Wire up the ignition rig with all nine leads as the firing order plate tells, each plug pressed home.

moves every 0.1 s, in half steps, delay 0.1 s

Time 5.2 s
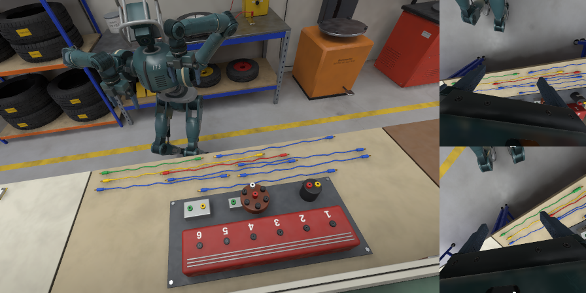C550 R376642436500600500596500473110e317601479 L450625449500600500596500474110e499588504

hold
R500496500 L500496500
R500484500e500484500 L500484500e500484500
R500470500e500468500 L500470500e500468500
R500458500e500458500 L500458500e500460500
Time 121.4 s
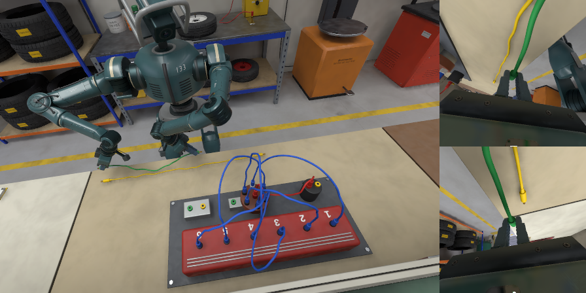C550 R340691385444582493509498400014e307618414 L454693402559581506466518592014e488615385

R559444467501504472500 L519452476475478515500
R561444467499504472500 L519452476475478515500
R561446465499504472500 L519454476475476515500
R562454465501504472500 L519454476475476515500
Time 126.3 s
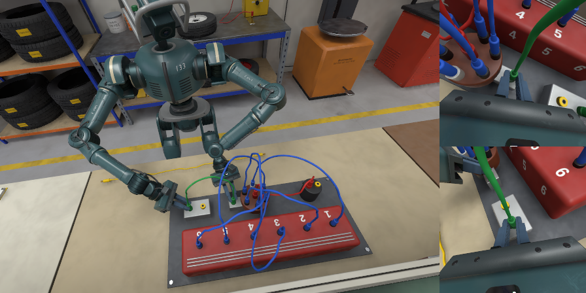C550 R451693332571570489486499401014e353639379 L497696338527571435408500462014e540621404

R500504500502500504510 L498504502504502502510
R500500500502500502509 L498500502504502502509
R500496500
hold
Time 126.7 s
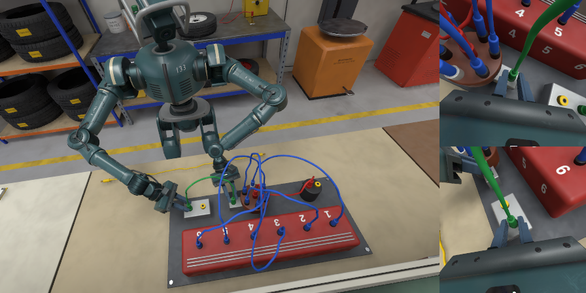C550 R451693332570570490486500401024e352639379 L497697338526572435407500463023e541621405

R498498500
R494496501 L499494506500500500500
R488490501 L496486515
R476482503 L489476529502502498500e506480503
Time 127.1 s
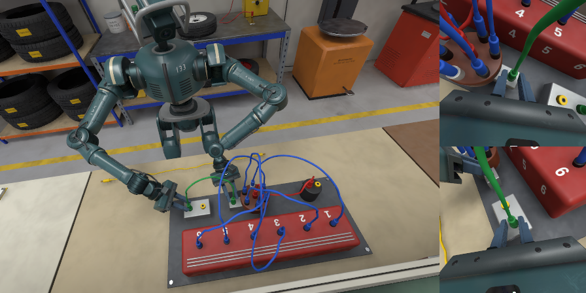C550 R451692332570570490486500401023e352638379 L497696339526572436407500463023e541620405

R464474504500498502500 L483470542506504497500
R453468507501498506500 L480466555511510495500
R445466508501498510500 L482468558517516490500
R435474513500498516500 L490478555521520486500
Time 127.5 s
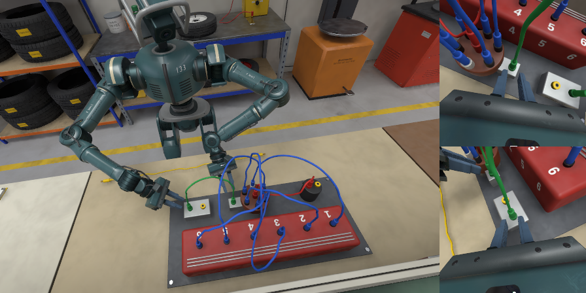C550 R445687333569571490487499401023e345635381 L494690346525574437406502465023e543616406

R431482516500498520500 L500488550525522485500e505468508
R432494520501496524500 L513498545526522485500
R432504526501496528500 L523506540526524485500
R435510527501496528500 L528512535526524485500
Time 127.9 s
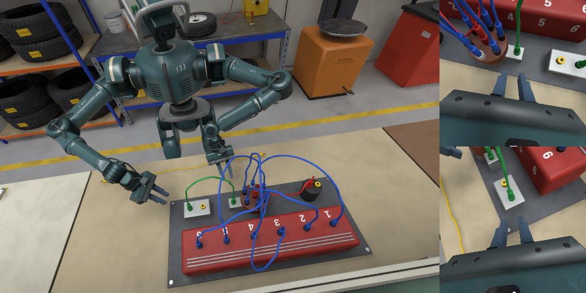C550 R428682337558581491489497401023e336627384 L493686359524582448403518484023e545609409

R437510527501496528500 L530510533526524485500
R437510529499496530500 L528510535526524485500
R437512529499496530500 L528510535526524483500
R437512527501496528500e485478510 L530510535526524483500
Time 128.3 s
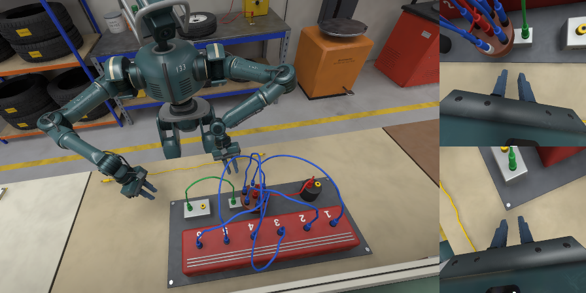C550 R414684343539592492492495400023e330622387 L499688367525588460405530508023e549606413

R435512529501494528500 L530510533526524485500e516506518
R435510529501494530500 L530510533526522485500e512512515
R437510529501496530500 L530510535526522485500e511504513
R437510529501496528500 L528508533526524485500e509508511
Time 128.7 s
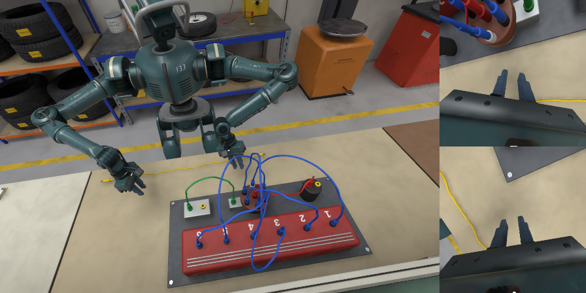C550 R399687349518598494497494400023e326618389 L506690375529592474412537531023e551606417

R437512529499496528500 L528510533526524483500e507512507
R437512529499496530500 L530508533526524483500
R437508527501496530500 L530508533526524485500
R437510527501496528500 L530508533525524485500e507510507
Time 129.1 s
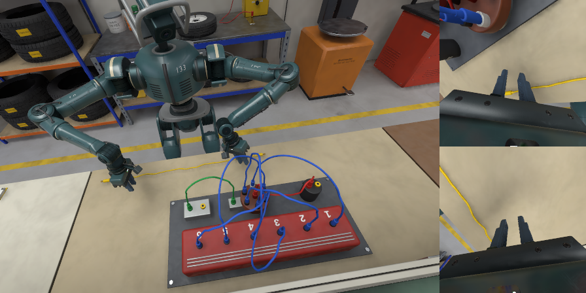C550 R385689356496600493502493400023e323617392 L512692382537592486425538554023e553607419

R437512529499496528500 L530508533525524485500e505522508
R437510529499496530500 L530510533526524485500
R437510529501496530500 L528510533526524483500
R437510527501496528500 L528508533526524483500e502512500
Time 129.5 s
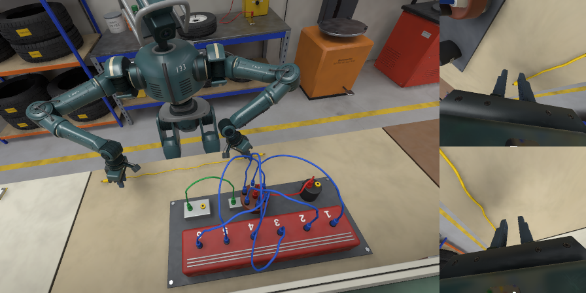C550 R371691362474596493506494400023e320616395 L519694390545589497441532574023e554610420

R437510529501496528500 L528508533526524485500e505520506
R439510529499496528500 L530508531525522485500
R437510529499496528500e493502509 L530510531524522483500
R437510529501496530500 L528508531526524483500
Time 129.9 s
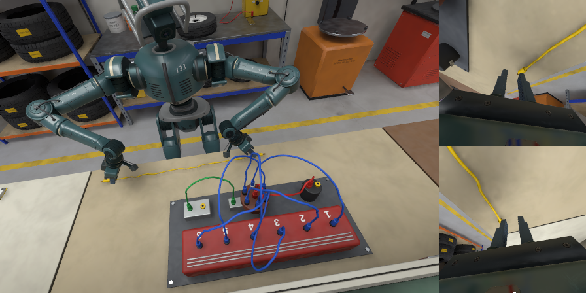C550 R357694368455589492510496401023e318617398 L525695397555583505460522589023e554613420

R439508527501496528500 L528508533526524485500
R443508527499496526500 L527508529525522487500
R448508524499498524500 L523508526521518488500
R464506518500498518500 L516506518515514490500
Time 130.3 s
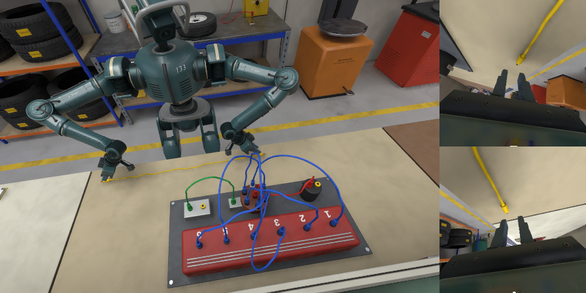C550 R345695374439579490513498401023e316617400 L530697403565576509476509597023e554614419

R477504511501498510500 L509502511509508495500
R491502505500500504500 L505500506504504498500
L500500502
hold
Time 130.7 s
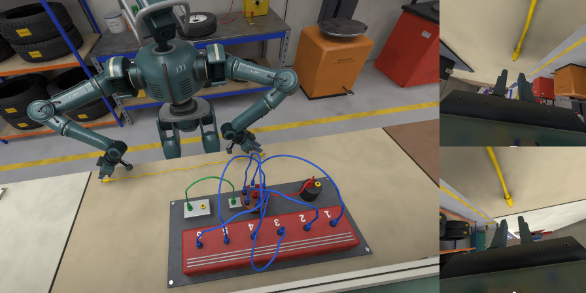C550 R338697377431571489515500401023e315619401 L534698407570571510486500599023e553614418

hold
R500516498 L502516500
R500534498500500502500 L502536500e496528496
R502550500 L502552500e493542495
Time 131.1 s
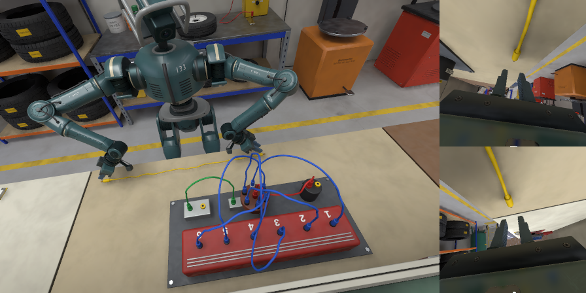C550 R338698377430571489515500401023e315619400 L534699407570571510486500599023e553615418

R502554500500502500500 L502556500500498500500e491542493
R500540500 L502542500e491528493
R500522500 L500522498
hold
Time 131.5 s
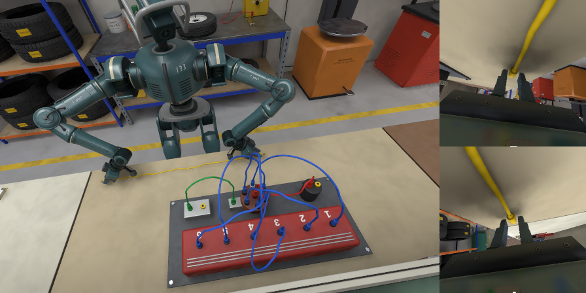C550 R338708377429570490514500401023e319624397 L534710407570570511485500599023e551623417

hold
R500500500500500500477 L500502500500500502477
hold
hold
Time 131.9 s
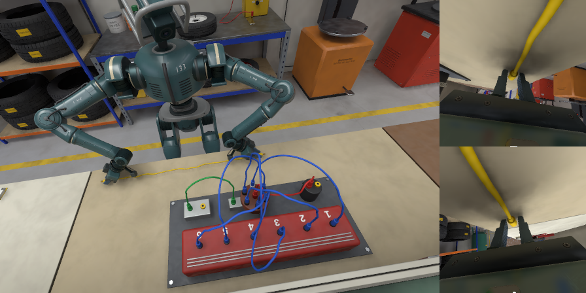C550 R338709377430570490514500401023e320624396 L534711407570571511485499599018e551623416

hold
R502498498 L500500496
R502488500500500498500 L500492496498500502500
R506476499498502496500 L498480498496500504500
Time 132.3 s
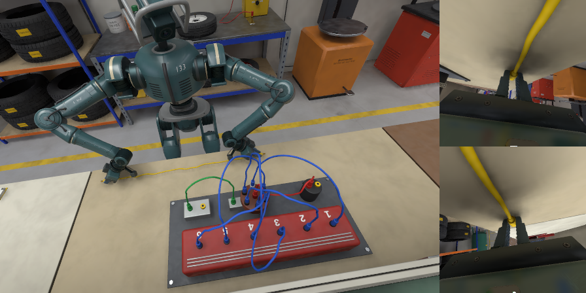C550 R338709377430570490514500401014e320624396 L534711407570571511485499599014e551623416

R512458499495506492500 L496464500495498507500
R522444498492510487500 L500450496493494511500
R536436494490512483500 L509446487492492517500e544472568
R549434489488516479500 L522448479488492519500e546478583
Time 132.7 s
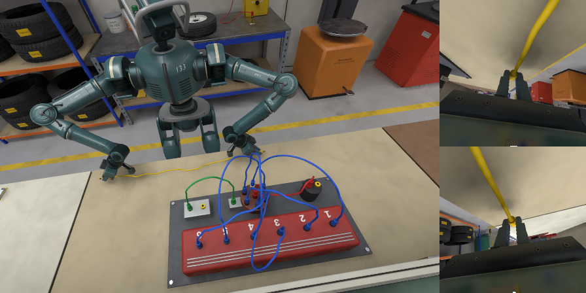C550 R340702376433573490511497401014e316620400 L533705407567574509484502599014e555618422

R562436483487518475500 L539454473486490522500
R568440480485518474500 L547458467487488524500
R570442480485520474500 L550460462487488526500
R570444480485520474500 L550460462485490526500
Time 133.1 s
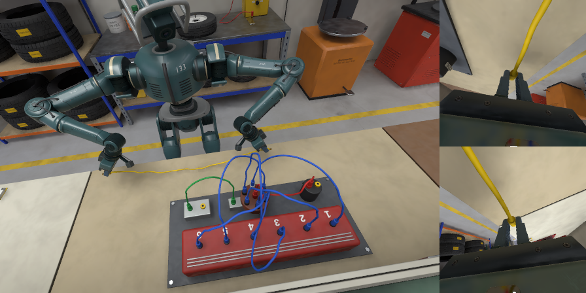C550 R352688374445583490497486401014e315615400 L540694402553584507476508597014e564614442

R570444478485518474500e514470484 L550460464485490524500
R572448478485518474500 L550460464485490524500
R578462477485520474500 L550460462485490526500
R582476477485520472500 L550460462485490526500
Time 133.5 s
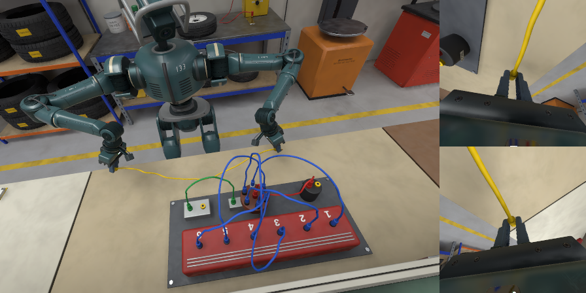C550 R370674369463592486477476406014e319610396 L552684392533594499465514593014e567613458

R588490474485518472500 L550460462487488524500
R590500474485518474500 L550460464487488524500
R592504474483518474500 L550460462485490526500
R594504473483518472500e543508467 L550460462485490526500
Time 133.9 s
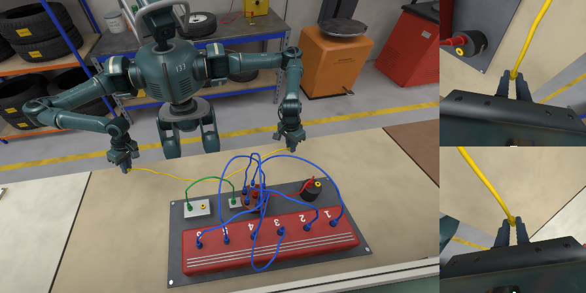C550 R389671363480596479458473414014e327610389 L563675384515598490454516587014e567613463

R594504473485518472500e543504469 L548460462485488526500
R592504474485518472500 L548460462485488526500
R591504472483520474500 L548460462485490524500
R592502474483520474500 L548460462485490524500
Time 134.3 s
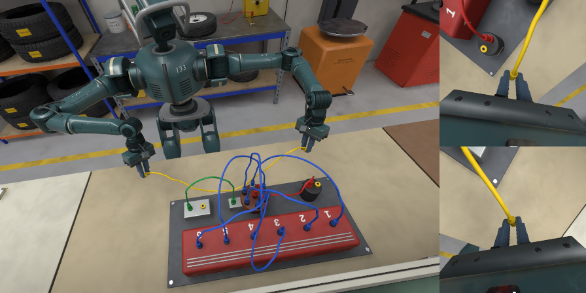C550 R409672358496595469440473424014e337612382 L575666376496598479443515581014e567613462

R592504474485518472500 L552466464485488526500
R594504473485518472500 L557474468487488526500e496484460
R594502473483518472500 L557488473487490526500e493486458
R592502474483518474500 L552504476485490524500
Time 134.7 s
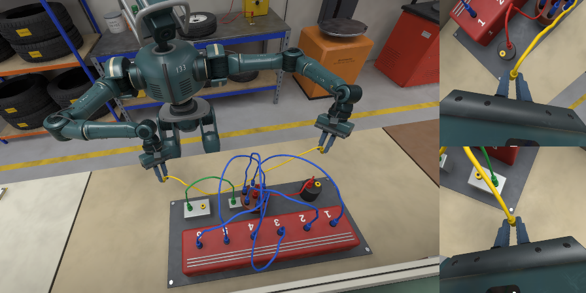C550 R430673351510590458425479437014e350617376 L586659368480592467434512574014e566610454

R591504472485518474500 L531524470485488524500
R589506470485518474500 L508538461487488524500
R581516465485518474500 L483550454488490521500
R568526458485516477500 L466556449488490521500
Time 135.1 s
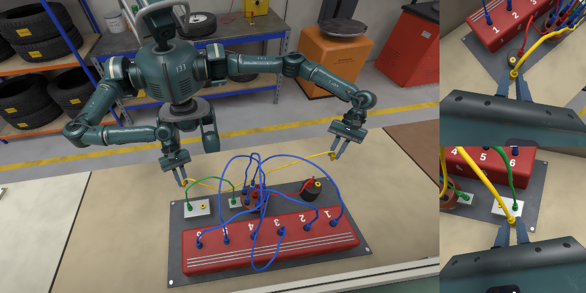C550 R450673345520581445414489451014e364623373 L593663361467583456427507568014e565612444

R549540450488512481500 L462554452488492519500
R532546448490508487500e529532505 L465548458490492517500
R518538460493506491500e519522504 L474534469491494513500
R509524475 L484522480495496509500
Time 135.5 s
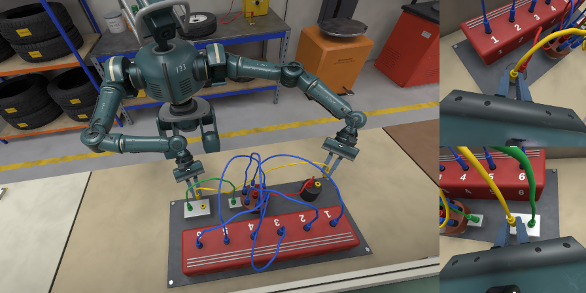C550 R461680336525574437408497460014e374631373 L587674352459575447422502563014e563618438

R503512488498500498500 L493510493
R500504496
hold
hold
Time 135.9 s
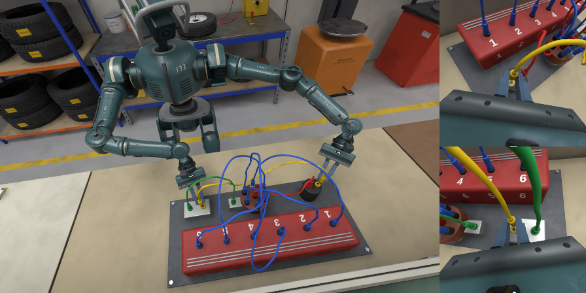C550 R464685331527571435408500462014e375633374 L584678348457571444421500561014e562620436

L500500500
hold
hold
hold
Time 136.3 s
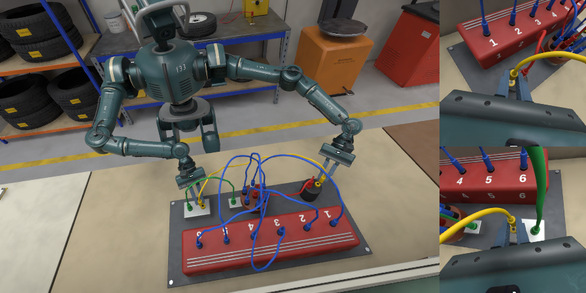C550 R463685331527571435408499462014e375633374 L584678348457571444421500561014e562620436

hold
hold
hold
hold
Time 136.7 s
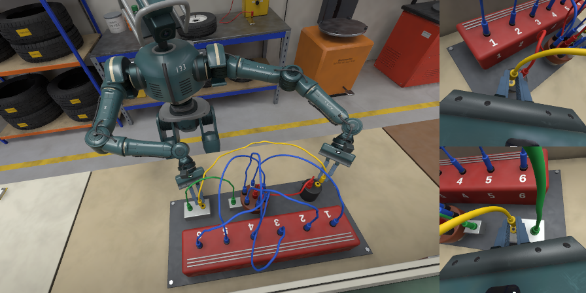C550 R463685331527571435408499462014e375633374 L584678348457571444421500561014e562620436

hold
hold
hold
hold
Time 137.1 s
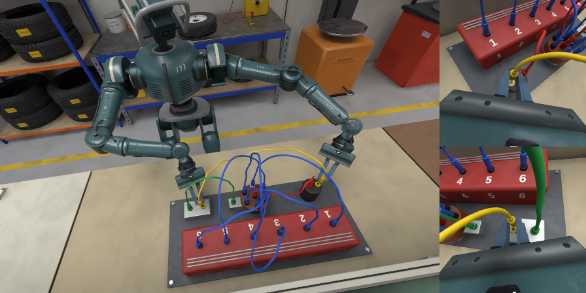C550 R463685331527571435408499462014e375633374 L584678348457571444421500561014e562620436

hold
hold
hold
hold
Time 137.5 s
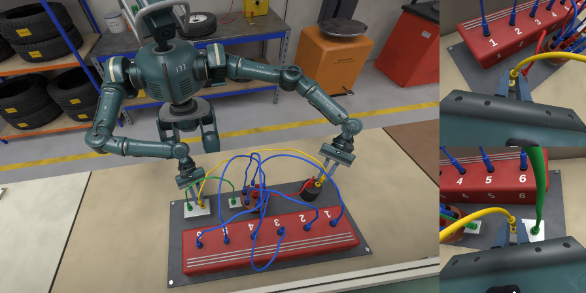C550 R463685331526571435408499462014e375633374 L584678348457571444421500561014e562620436

hold
hold
R502504504 L500504504
R503508508 L499508506
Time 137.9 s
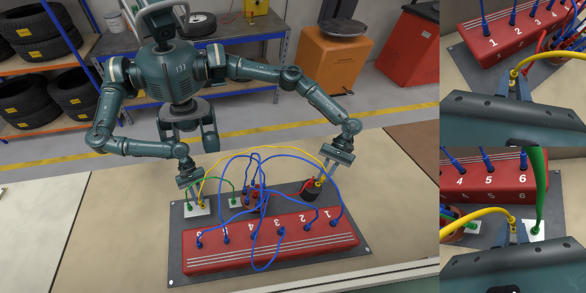C550 R463685331527571435408499462014e375633374 L584678348457571444421500561014e562620436

R503510510 L499510508
R503510508502500500500 L499510506
R503510506 L500510504500502498500
R502510502 L500508502
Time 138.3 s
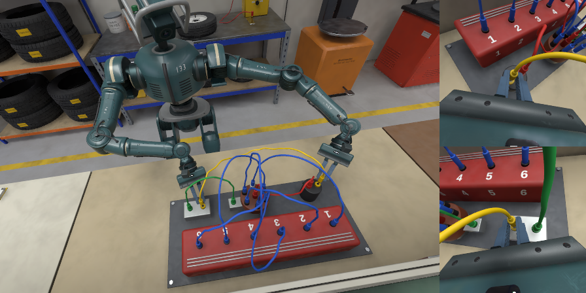C550 R464687333527571435408499462014e376635374 L584680350457571444421500561014e563621438

R500510500 L500510500
R500514500 L500514500
R500520500 L500522500
R500526500 L500526500
